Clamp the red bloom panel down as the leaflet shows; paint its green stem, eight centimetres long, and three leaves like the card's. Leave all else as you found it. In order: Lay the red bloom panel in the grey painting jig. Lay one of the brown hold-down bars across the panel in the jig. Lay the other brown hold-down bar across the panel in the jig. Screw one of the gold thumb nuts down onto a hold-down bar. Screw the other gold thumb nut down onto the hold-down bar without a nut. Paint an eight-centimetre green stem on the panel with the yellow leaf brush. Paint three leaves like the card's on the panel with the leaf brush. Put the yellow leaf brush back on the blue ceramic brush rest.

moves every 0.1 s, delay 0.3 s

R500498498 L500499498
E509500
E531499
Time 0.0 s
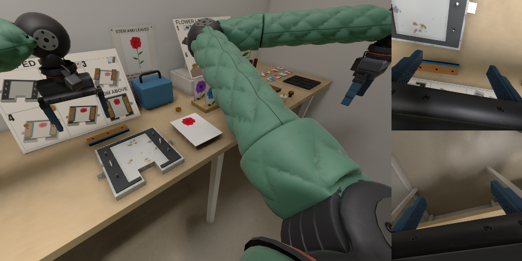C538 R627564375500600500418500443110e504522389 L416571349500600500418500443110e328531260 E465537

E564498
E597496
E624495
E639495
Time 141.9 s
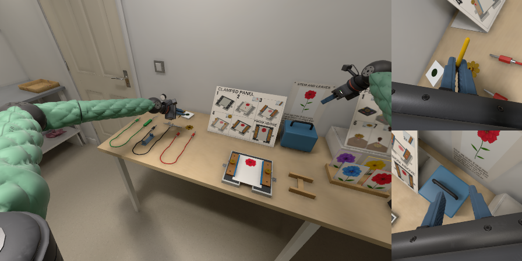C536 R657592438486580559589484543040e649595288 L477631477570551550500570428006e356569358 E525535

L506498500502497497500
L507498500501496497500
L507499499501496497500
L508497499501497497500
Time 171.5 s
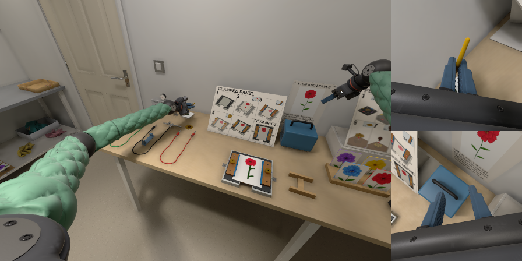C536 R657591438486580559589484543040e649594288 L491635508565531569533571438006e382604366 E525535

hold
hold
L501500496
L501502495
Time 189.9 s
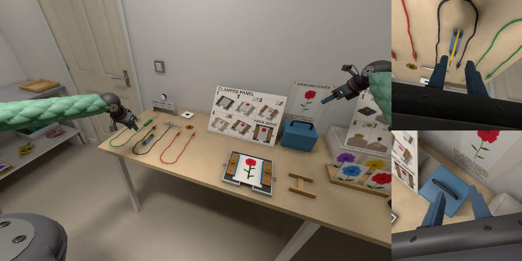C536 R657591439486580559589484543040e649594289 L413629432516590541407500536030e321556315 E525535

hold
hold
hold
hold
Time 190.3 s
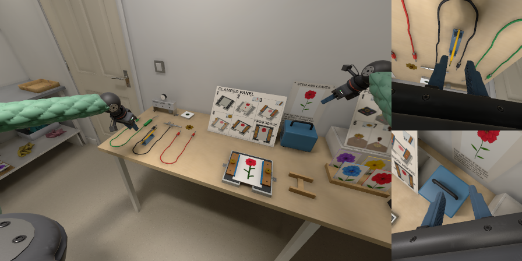C536 R657591439486580559589484543040e649594289 L413629432516590541407500536030e321556315 E525535

done
